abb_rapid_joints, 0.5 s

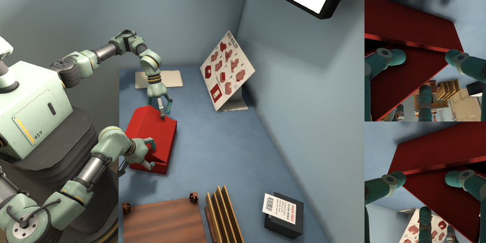R joints 90 19 -84 107 -123 81 108, 486 81 119, 20 46 -86, -77 62 15, 57, tips 0 -36 147, 32 18 146, -32 19 147. L joints 87 80 -80 125 -109 79 87, 438 317 119, 36 -34 -87, 47 87 -15, 57, tips 0 37 147, 31 -18 147, -32 -18 147. Torso joints 286. Base. Camera 750 -346 870, -20 64 -74, 93 36 5
T_ROB_R: MoveAbsJ [90.0,18.6,-83.5,106.8,-122.9,80.6,107.9], vmax, fine, tool0;
T_ROB_R: g_MoveTo 57.3;
T_ROB_R: Set_thumb [0.0,-36.1,146.6];
T_ROB_R: Set_index [31.6,18.2,146.5];
T_ROB_R: Set_middle [-32.3,18.8,147.0];
T_ROB_L: MoveAbsJ [87.3,79.9,-79.5,124.9,-109.3,78.9,86.6], vmax, fine, tool0;
T_ROB_L: g_MoveTo 57.1;
T_ROB_L: Set_thumb [0.0,36.7,146.8];
T_ROB_L: Set_index [31.5,-17.7,146.5];
T_ROB_L: Set_middle [-31.9,-18.5,146.8];
Set_torso [285.7];
Set_base [0.0,0.0,0.0];

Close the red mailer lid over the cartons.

T_ROB_R: MoveAbsJ [91.9,17.2,-85.0,98.4,-112.5,79.5,79.9], vmax, fine, tool0;
T_ROB_R: g_MoveTo 52.4;
T_ROB_R: Set_thumb [0.0,-35.4,146.6];
T_ROB_R: Set_index [30.4,17.7,146.1];
T_ROB_R: Set_middle [-26.9,16.9,146.0];
T_ROB_L: MoveAbsJ [90.7,75.7,-82.1,115.6,-103.0,85.7,57.7], vmax, fine, tool0;
T_ROB_L: g_MoveTo 61.1;
T_ROB_L: Set_thumb [0.0,41.7,146.8];
T_ROB_L: Set_index [35.8,-21.3,146.4];
T_ROB_L: Set_middle [-33.4,-21.0,146.3];
Set_torso [284.3];
Set_base [0.0,-0.1,0.0];
